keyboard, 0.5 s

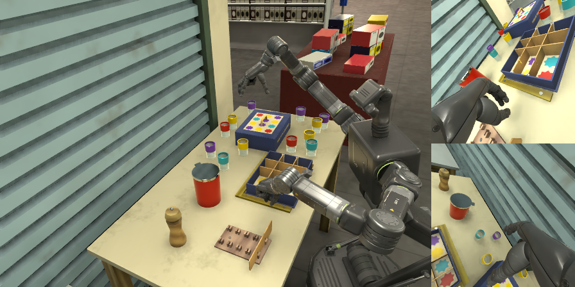R 129 579 1362, 0 100 0, -100 0 -1, 96, tips 15 -12 123, 23 106 124, 6 106 125, -10 40 66, -21 39 60. L 145 862 952, -4 100 6, 45 8 -89, 10, tips 15 -34 125, 23 -60 126, 7 -60 125, -10 -40 66, -22 -39 59. Base. Camera 970, -4 52 85, 100 8 0

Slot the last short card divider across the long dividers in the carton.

L> a31 f1 s91 q21 l1 x1
